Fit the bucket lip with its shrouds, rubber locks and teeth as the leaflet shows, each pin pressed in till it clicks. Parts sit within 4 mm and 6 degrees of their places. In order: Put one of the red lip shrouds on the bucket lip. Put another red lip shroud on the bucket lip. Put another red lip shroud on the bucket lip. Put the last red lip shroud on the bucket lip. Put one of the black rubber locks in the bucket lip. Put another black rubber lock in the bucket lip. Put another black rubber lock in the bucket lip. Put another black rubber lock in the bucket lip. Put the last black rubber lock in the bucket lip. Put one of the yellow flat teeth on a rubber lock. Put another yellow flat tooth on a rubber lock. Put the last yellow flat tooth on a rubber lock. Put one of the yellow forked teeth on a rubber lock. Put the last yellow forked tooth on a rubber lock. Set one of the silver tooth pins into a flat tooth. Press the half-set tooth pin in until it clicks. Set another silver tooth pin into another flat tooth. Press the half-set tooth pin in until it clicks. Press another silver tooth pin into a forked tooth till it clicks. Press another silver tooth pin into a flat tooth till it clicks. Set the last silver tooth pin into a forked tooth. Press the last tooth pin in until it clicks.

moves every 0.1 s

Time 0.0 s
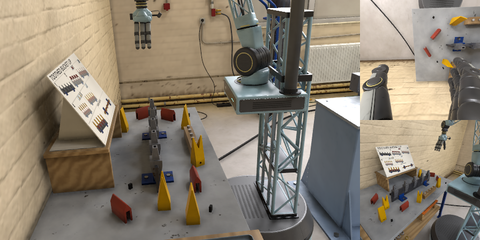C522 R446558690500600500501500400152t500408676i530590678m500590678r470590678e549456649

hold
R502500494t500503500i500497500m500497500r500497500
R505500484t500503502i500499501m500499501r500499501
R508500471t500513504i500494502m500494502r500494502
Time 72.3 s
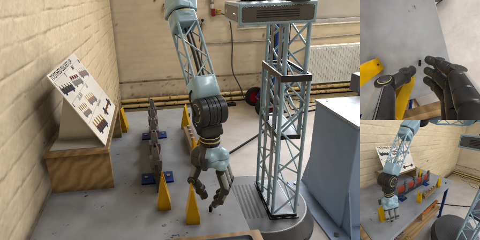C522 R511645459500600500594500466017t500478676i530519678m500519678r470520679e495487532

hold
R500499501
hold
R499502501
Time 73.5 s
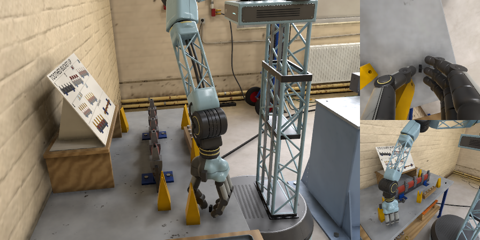C522 R510654459500600499593500464017t500478676i530519678m500519678r470520679e496496532

hold
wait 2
R501500501t500504500i500497500m500497500r500495499
Rt500505500i500496500m500495500r500494499
Rt500505500i500496500r500494500
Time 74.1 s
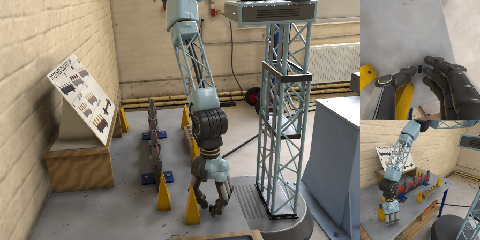C522 R510654460500600499593500464013t500481676i530517678m500517678r470517678e496495532

Rt500505500i500496500m500495500r500495500
R500500500t500505500i500496500m500495500r500495500
Rt500505500i500496500m500495500r500495500
Rt500500499i500496500m500500499r500495500
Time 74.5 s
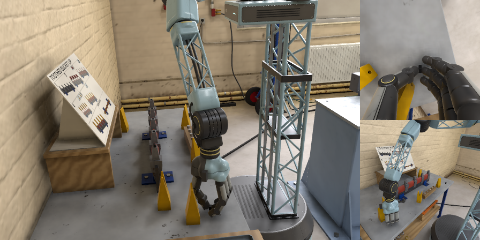C522 R510654459500600499593500464005t500485676i530513678m500513679r470511678e496495532

Rt500499499i500496500m500500499r500496500
Ri500496500
Rt500502500i500501500r500499500
Rt500505498i500500499m500498499r500499499
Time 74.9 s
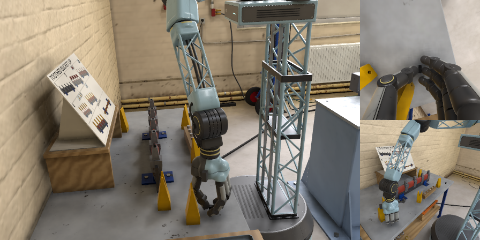C522 R510654459500600499593500464006t500484676i530509678m500514678r470507678e497495532

hold
Rt500504499m500497499
Rt500502500
R500496501m500496499
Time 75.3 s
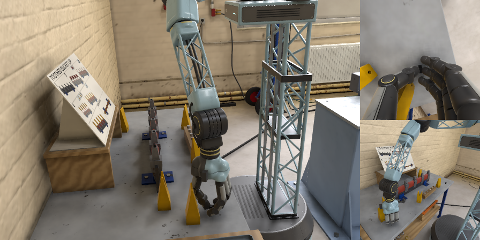C522 R510654459500600499593500464005t500486675i530509677m500514678r470506677e497495532

R499488501
R498478503
R497470506
R492467515
